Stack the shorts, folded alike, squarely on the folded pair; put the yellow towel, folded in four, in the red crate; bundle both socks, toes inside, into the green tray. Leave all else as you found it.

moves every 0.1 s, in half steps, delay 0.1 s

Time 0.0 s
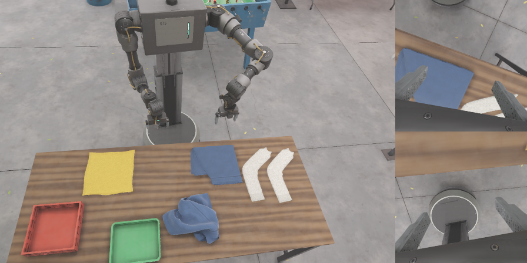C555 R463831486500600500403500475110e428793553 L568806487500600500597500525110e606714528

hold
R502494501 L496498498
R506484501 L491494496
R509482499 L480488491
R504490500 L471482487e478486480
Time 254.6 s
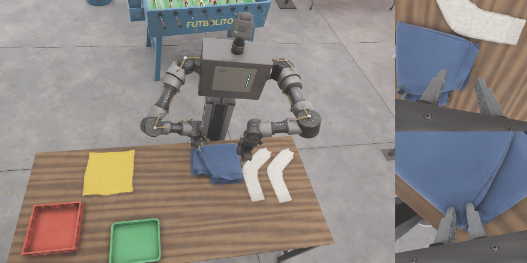C555 R532850462521597489453500412019e462763442 L586807422500600500513500401049e641713418

hold
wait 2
R500502500
R502504501
R502506501
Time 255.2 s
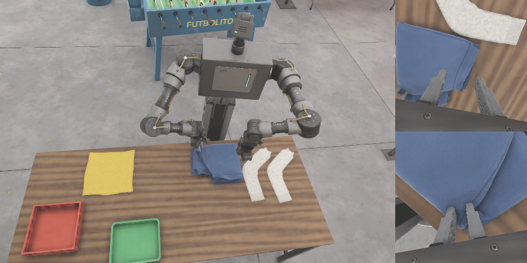C555 R532850462521597489453500412019e462763442 L586807422500600500513500401049e641713418

hold
hold
hold
R500490500500500500503 L498500504
R500476500500500500505 L497502507499500502500
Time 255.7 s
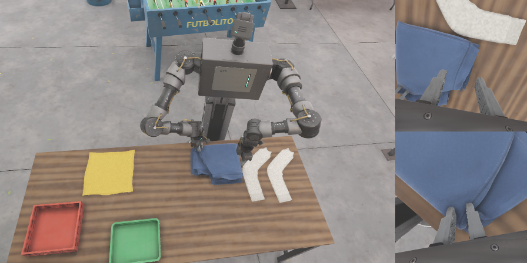C555 R532850462521597489453500412019e462764442 L586807422500600500513500401049e641713418

R500454500 L494506515498500506500
R500436500500498500507 L491508520499500508497
R494430493500494500500 L489508521499500508500
R486438487500488500500 L488508523499500508500
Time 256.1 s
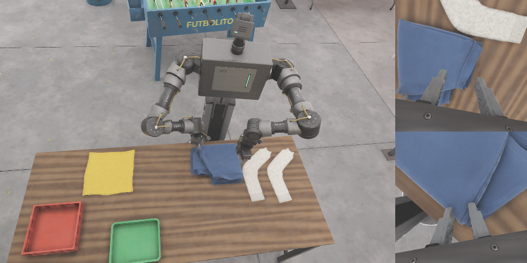C555 R532841462522597489454500411026e465757437 L584809424497600499513500401049e642715418

R474450478500480500500 L487508525499500508500
R467462471500474500504 L485508524501500509496
R461466468500472500500 L485510524500500511500
R463468469500472500500e442450523 L488510523498500510500
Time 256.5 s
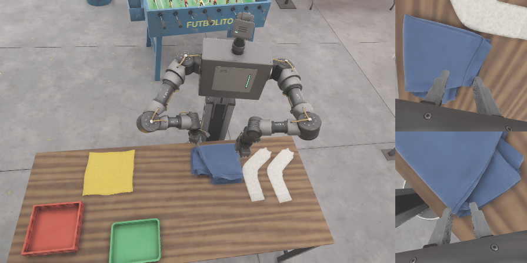C555 R529831459523597491463500407030e458745436 L582810429491600499513500401042e643718418

R466468468500470500500 L490510524499500508500
R467466466500470500504 L490508524499500508497
R462466466500472500500 L487508525499500508500
R461468468500472500500 L485508524499500508500
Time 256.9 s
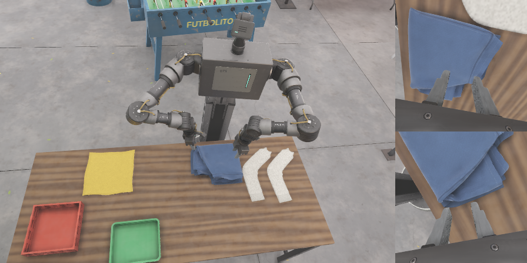C555 R521824452524597496484500401034e446735441 L580812434485599498513500401039e644722418

R463468469500472500500 L487510525501500509500
R466470473500474500500 L489508521501500509497
R476478479499480502500 L493506517499500506500
R487486486499488502503 L496504509498500504500
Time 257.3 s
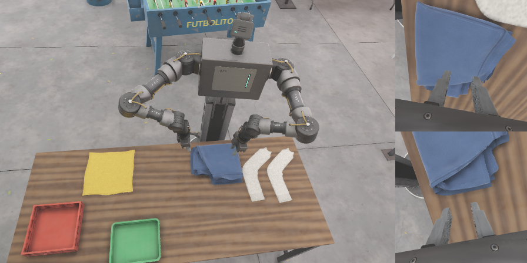C555 R512817444525597502507500400034e438728447 L577814439478598497513500401036e645726418

R492494492500494500500 L498504506
hold
hold
hold
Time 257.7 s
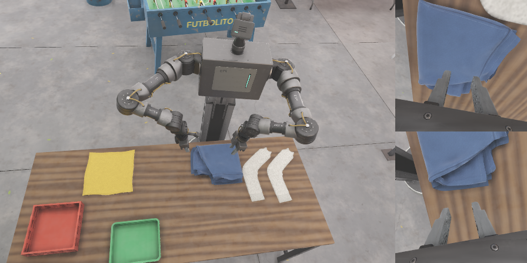C555 R510815442524597503513500401037e437726448 L576815441476597497513500401036e644727418

hold
hold
B500500498
B499500494
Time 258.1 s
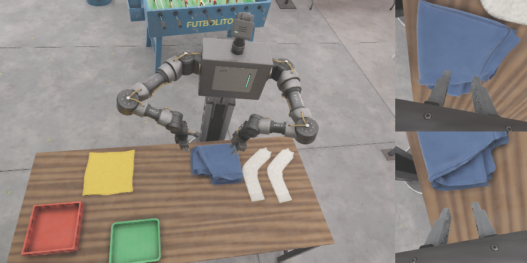C555 R510815442524597503513500401037e437726448 L576815441476597497513500401036e644727418

B498500487
B498500480
B497500473
B496500467
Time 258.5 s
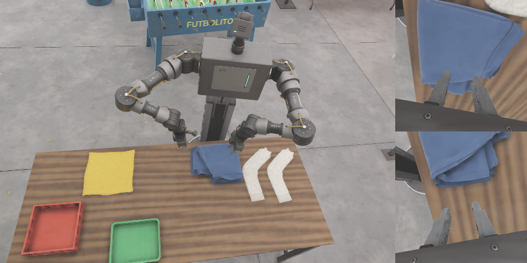C555 R506815446524597502508500400037e434726453 L572815441476597498509500400036e640727416

B495500460
R499498502 B495500455
L499498502500502500500 B494500449
B493500444
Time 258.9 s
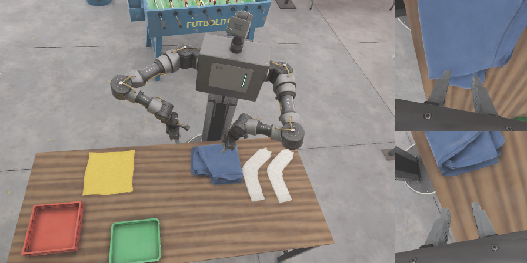C555 R496815457524597499496500400037e426726471 L561815443476597501496500400036e626727411

R499500502 B492500439
B492501433
L499500502 B492501430
R499500502 B491501426
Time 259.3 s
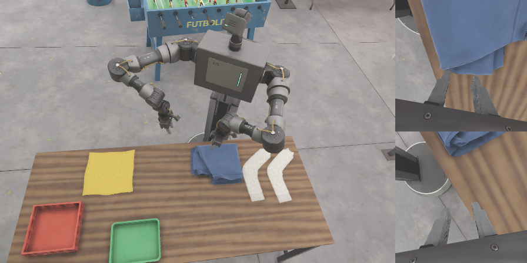C555 R483815475524597494476500403037e417726502 L544815450477597506476500403036e604727405

L500500500 B491501425
R501500503500502500500 B491501422
B490501420
B490501417
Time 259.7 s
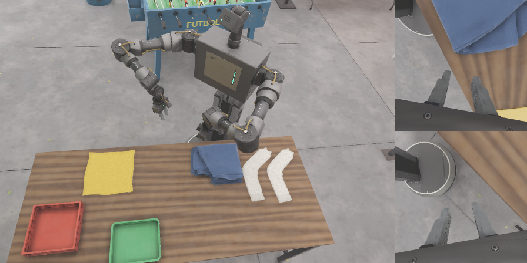C555 R473815501522597489454500411037e415726542 L526815462479597511454500411036e574727404

B490501416
B490501418
B490501418
B490501419
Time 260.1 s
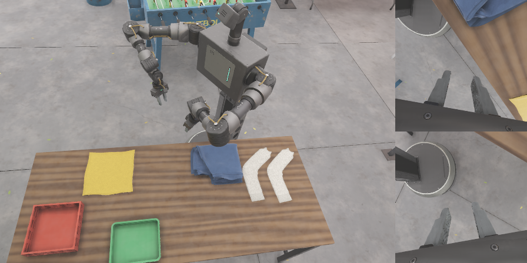C555 R469815531518597483433500426037e423726585 L510815479483597516433500426036e542727411

B490501420
B491501421
R500498500 B491501423
L500500500 B491501426
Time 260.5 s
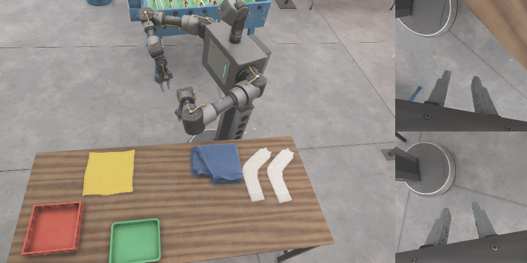C555 R472815559513597479417500445037e441726623 L500815499487597520417500445036e514727425

B492501431
B492501433
R501500498 B493501439
B493501445
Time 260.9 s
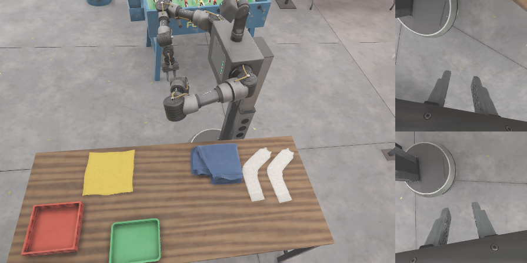C555 R481815582509597477407500464037e465726652 L495815518491597522407500464036e492727444

B494501449
B495501455
B495501460
L501500498 B496500467
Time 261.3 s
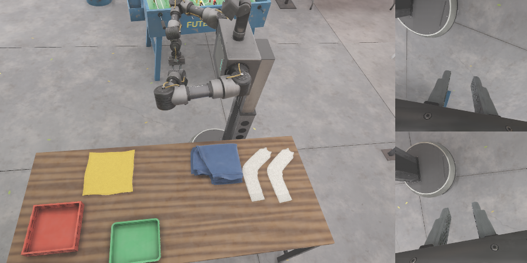C555 R490815598505597476402500478037e486726670 L494815532495597523402500478036e480727460

B497500472
R499500497 L499500497 B498500479
L499500497 B498500485
R499500497500498500500 L499500497 B499500492
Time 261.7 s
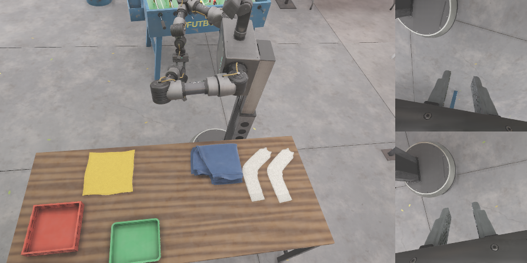C555 R495815605503597476401500486037e498726678 L494815539497597523401500486036e474727469

B502500497
B507500500
B514500500
B522500499
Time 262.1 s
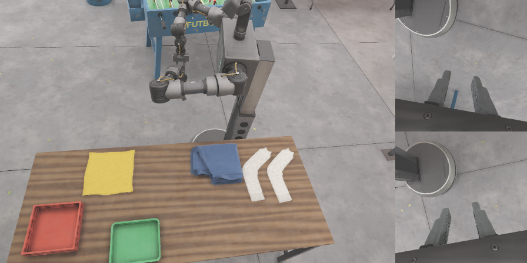C555 R495814605503597476401499486037e499726679 L494815539497597523401500486036e472727470

R494502499 B529500498
B536500498
B543500498
B549500498
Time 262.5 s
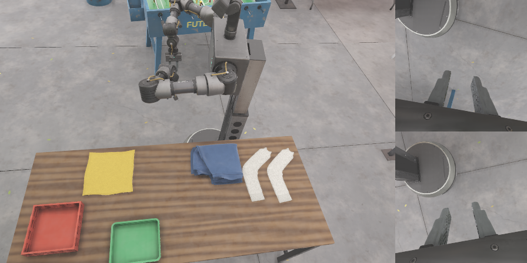C555 R480815605503597476401500486037e486726679 L479815539497597524401500486036e460727470

B554500499
B559500499
B562500500
B565500500
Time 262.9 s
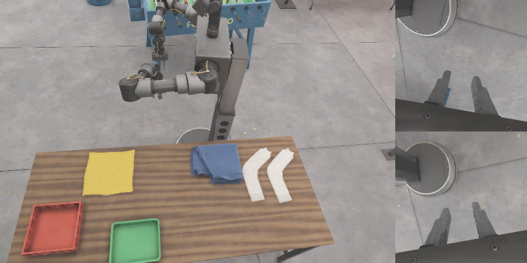C555 R455815606503597476401500486037e463726679 L454815540497597524401500487036e436727471

B567500500
B570500500
B571500500
B571500500
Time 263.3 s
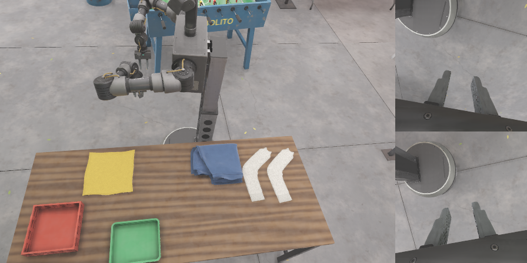C555 R429815606503597476401500486037e433726680 L428815540497597524401500486036e407727471

B570500500
B568500500
B565500500
B563500501
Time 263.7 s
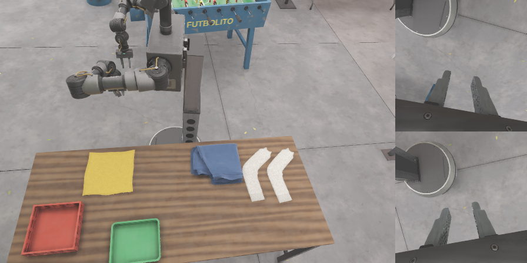C555 R394815607503597476401500486037e403726680 L393815541497597524401500486036e376727472

B559500501
B553500500
B550500500
B543500500
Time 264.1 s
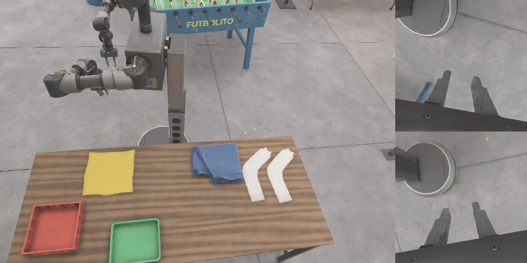C555 R369815607503597476401500486037e376726681 L368815541497597524401500486036e350727472

B536500500
B530500500
B523500500
B515500500
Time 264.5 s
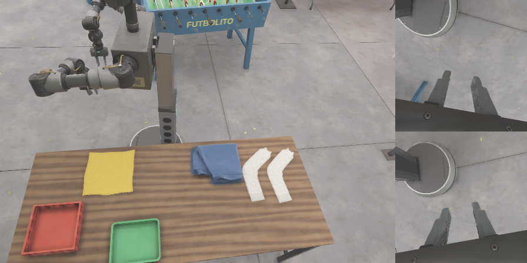C555 R354815607503597476401500486037e360726681 L353815541497597524401500486036e333727472

B507500501
B502500503
B501500508
B502500515
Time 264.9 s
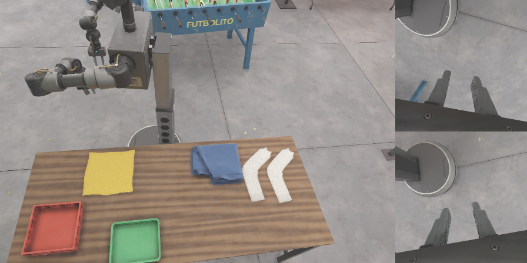C555 R351815607503597476401500486037e355726681 L350815542497597523401500486036e329727473

B503500522
L497502497 B504500528
L499500497502498501500 B505500533
B506500538
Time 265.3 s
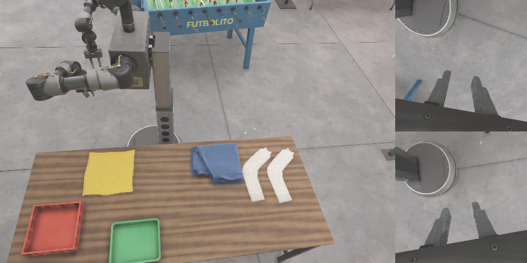C555 R345815600505597476402500479037e346726675 L349815535495597523402500479036e333727466

R501498498 B507500544
L501500498 B508501551
R499500497 B509501556
B510501560
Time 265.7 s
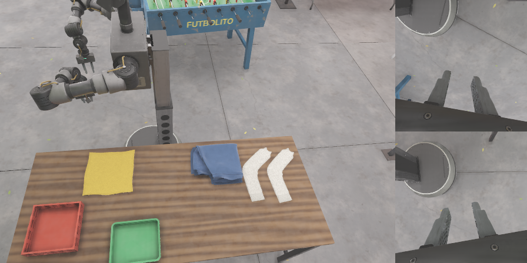C555 R336815586508597477406500465037e327726661 L350815522491597523407500464036e342728451

B511501563
B512501568
B512501571
R501500498 B512501575
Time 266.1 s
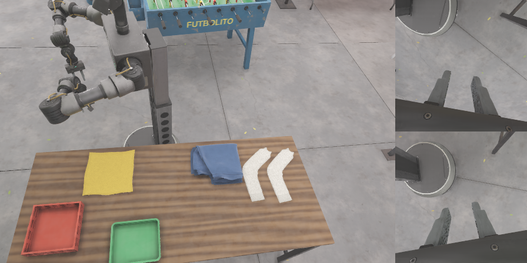C555 R326815563513597479416500446037e303726636 L352815503487597520416500446036e359728433

B512501577
B513501581
B514501581
B514501582
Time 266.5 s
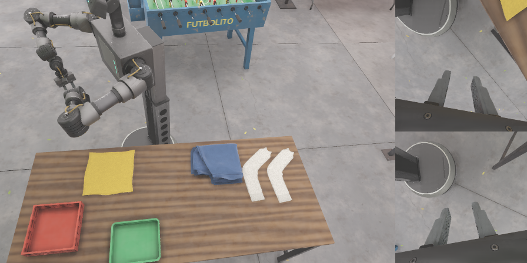C555 R321815538517597482429500430037e281726600 L359815485483597517429500430036e384728417

B513501582
B513501582
B513501583
B513501582
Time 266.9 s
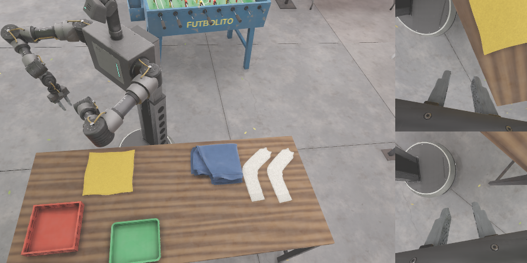C555 R323815504521597488451500413037e268726558 L375815464478597512451500413036e413728406

L503500499 B513501580
B513501579
B512501575
B512501572
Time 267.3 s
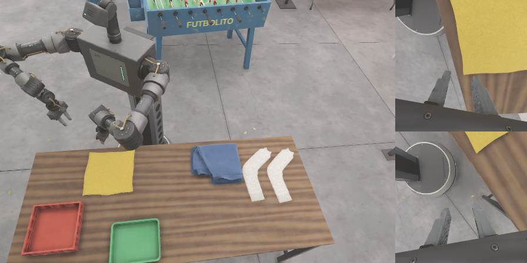C555 R332815476524597494474500403037e266726514 L392815449476597506474500403036e444728403

B512501569
B511501565
B509501560
L499500502 B509501555
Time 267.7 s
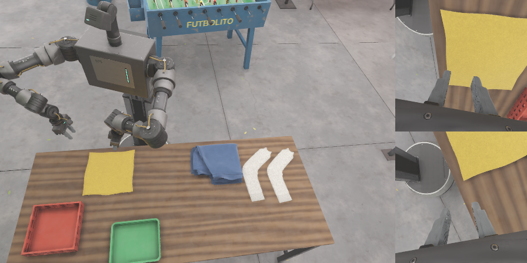C555 R345815454525597499495500400037e272726477 L410815441476597501495500400036e471728406

B508501550
B507501544
R497500501 B506501539
B506501534
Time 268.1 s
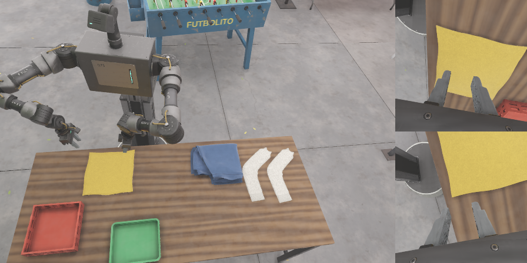C555 R357815441524597502510500400037e282726451 L422815437476597497510500400036e489728412

B505501527
L498500499 B503501520
B502501514
R498498504 B501501508
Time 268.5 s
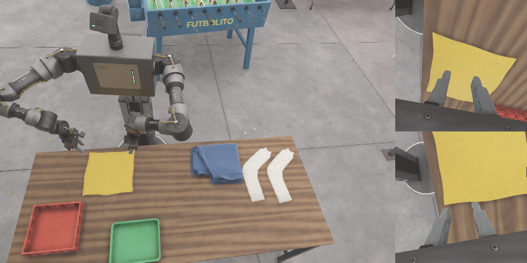C555 R364815435524597504517500401037e289726438 L429815436476597496517500402036e499728417

hold
hold
hold
R500500500
hold
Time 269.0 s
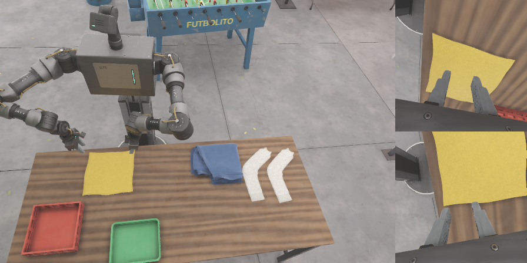C555 R364815435524597504518500402037e290726436 L430815436476597495518500402036e500728418

hold
R499508506 L497508507 B500500500
R500520511498502499500 L496518516498502499500
R500538522496502500500 L491536527496502498500
R498550530494502499500 L486548538494502499500
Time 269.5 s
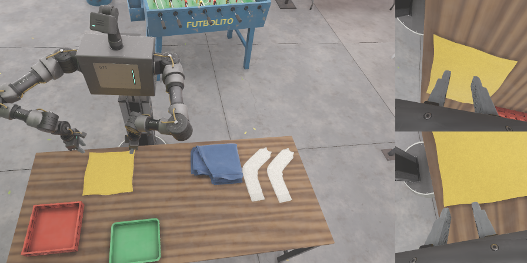C555 R364817436524597503517499401037e290728437 L429818438476597494517499402036e499730418

R499560534494504499500 L483558545494504499500
R499562534494504499500 L484558548494504499500
R498564536494504499500 L484560548494504498500
R498564536494504499500 L485562546494504498500
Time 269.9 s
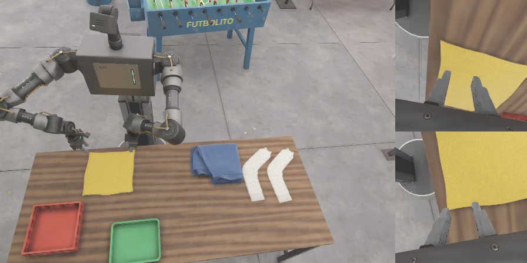C555 R364830443525597498515495401037e289739439 L426830448477597491515495401036e490742419

R497564532e491552527 L485564541496504500500
R498566525496502498500e495550528 L487566536496502500500e482564523
R500566520 L494568525e494560525
R500564515 L497566518e509556525
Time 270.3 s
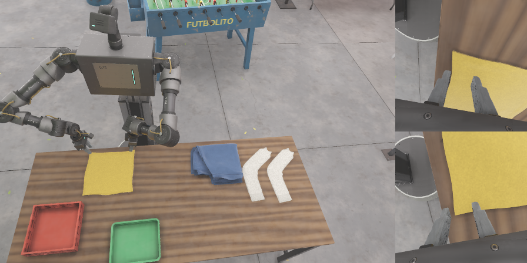C555 R363845450525597495513492401037e288750445 L423844456477597488513491401036e483756423

R501548509 L500552511
R500530504 L499534506
R499514502 L499516502
hold
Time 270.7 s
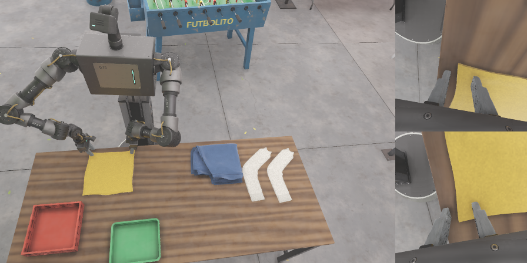C555 R363854451525597495513491401037e288758449 L422854458477597488513491401036e485765427

hold
hold
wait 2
R502502501 L500502500
R502506501 L500506500
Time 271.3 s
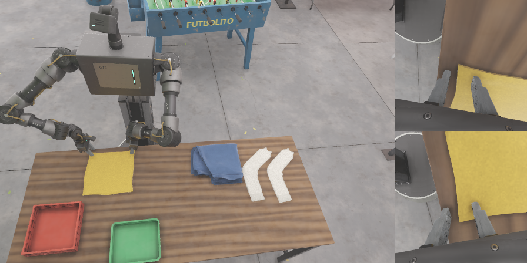C555 R363854451525597495513491401037e288758449 L422854458477597488513491401036e485766428

R500510500 L500506500
R500510500 L500506500
R500510500
R500508500
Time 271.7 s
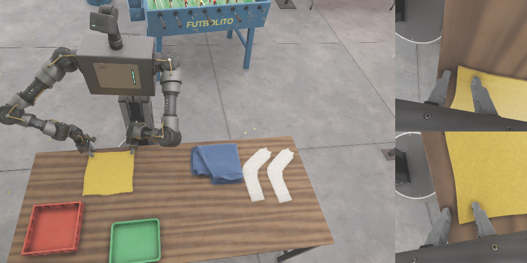C555 R363856451525597495513491401037e288759450 L422855458477597488513491401036e486767428

R500504500500500500492 L501500498500500500493
R502504496 L502500496
R501502492500500500485 L501500492500500500486
R502502490 L499500491
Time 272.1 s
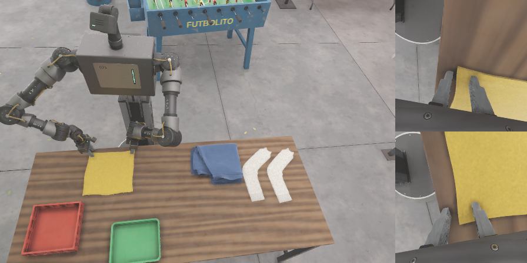C555 R363856451525597495513492401029e289759450 L422855457477597488513491401023e486767428

R501504492500500500492 L499500491500500500493
R499502491 L501500492
R499504493500500500493 L501502492500500500493
R501504492500500500493 L501502492500500500493
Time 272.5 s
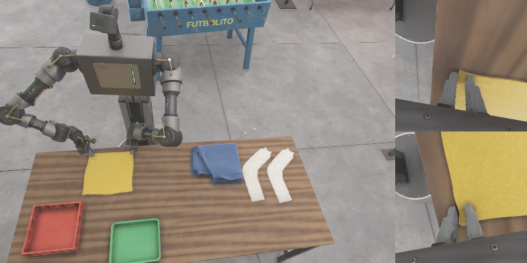C555 R363856449525597495513491401009e289759449 L422855455477597488513491401009e487766428

R501504494 L501502494500500500495
R500504496 L502502496
hold
hold
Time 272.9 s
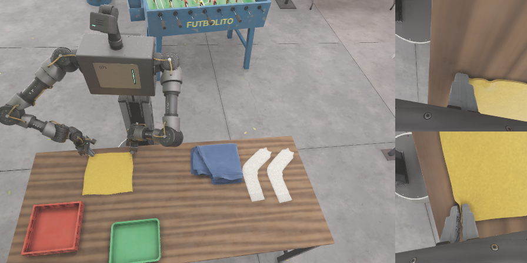C555 R364856448525597495513491401007e289759449 L423856454477597488513491401000e488766428

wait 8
L500496500
L500492500
L499490497
L497490497502500501516
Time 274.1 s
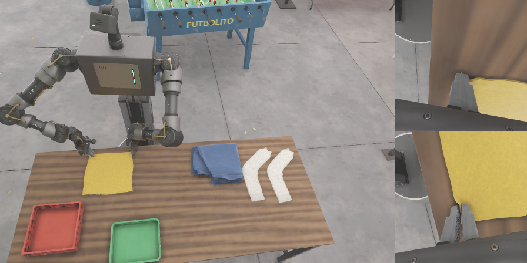C555 R364856448525597495513491401007e289759449 L423855454477597488513491401000e488765428

L494494498
L493496497504500500530
L489498495
L490498493504500502512
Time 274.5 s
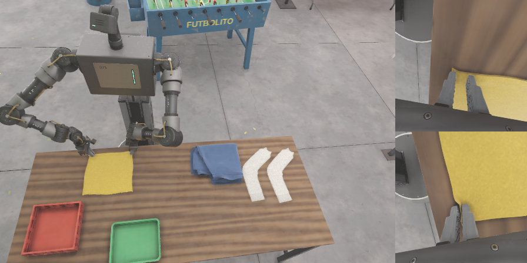C555 R364856448525597495513491401007e289759449 L422853454477597490513493401026e487764427

L491502496
L494504498502500501500
L496506498
L499508497
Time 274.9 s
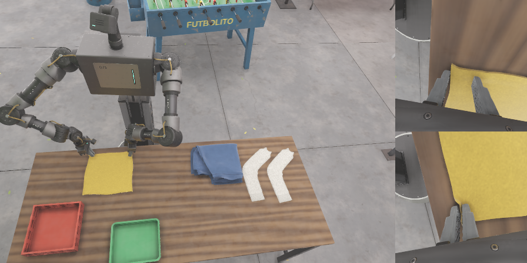C555 R364856448525597495513491401007e289759449 L420854453476597492513495401038e487764427

L500508500
hold
L500500500
hold
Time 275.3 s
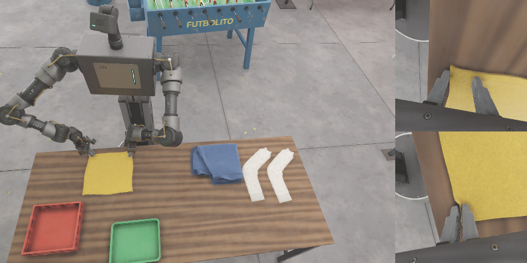C555 R364856448525597495513491401007e289759449 L420855453476597492513495401038e487765427

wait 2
L499500506
L498502514500500500497
L497504516
L498508510
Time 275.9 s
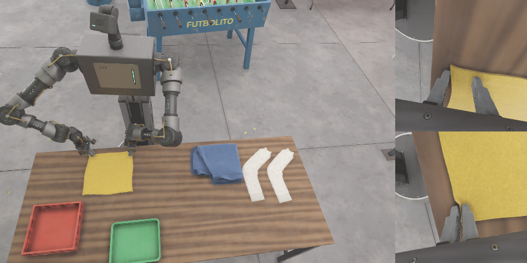C555 R364856448525597495513491401007e289759449 L420855455476597492513495401038e487766428

L498506504
hold
hold
L500502500
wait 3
L500504500
hold
hold
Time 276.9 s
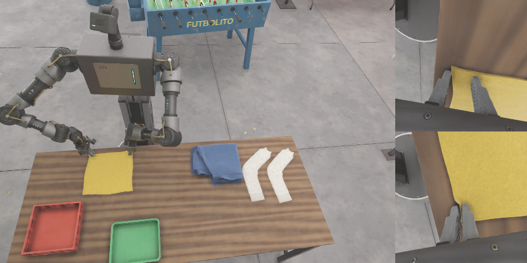C555 R364856448525597495513491401007e289759449 L420856456476597492513495401035e486767428

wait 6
L500504500501500498496
L501504498
L501504494500500500494
L501504492
L501504492500500500494
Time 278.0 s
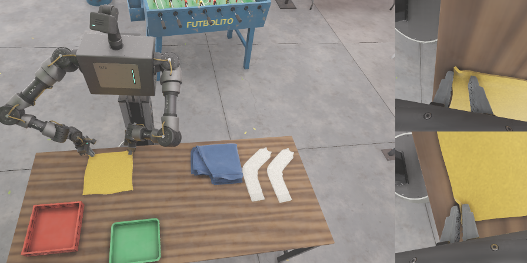C555 R364856448526597495513491401007e289759449 L419856456477597492513495401026e486767428

L502504490
L502504490500500500494
L502504490
L501504492500500500492
